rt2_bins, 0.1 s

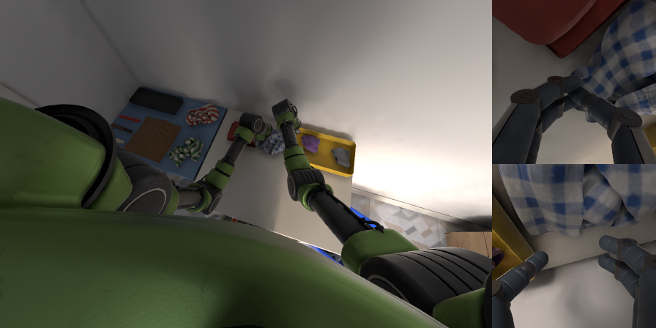R 679 -32 831, 36 8 -93, 12 98 13, 54, tips 0 -37 144, 12 35 147, -12 34 147. L 536 79 835, -1 2 -100, 66 -76 -2, 0, tips 0 3 145, 12 -1 146, -12 0 146. Base. Camera 90 19 1610, 37 12 -92, 31 -95 0

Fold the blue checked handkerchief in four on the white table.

0 126 127 126 130 128 133 148 128 128 128 128 127 128 128 128 128 128 128 130 127 127 128 255 128 128 128 128 128 128 128 128 128 128 128 128
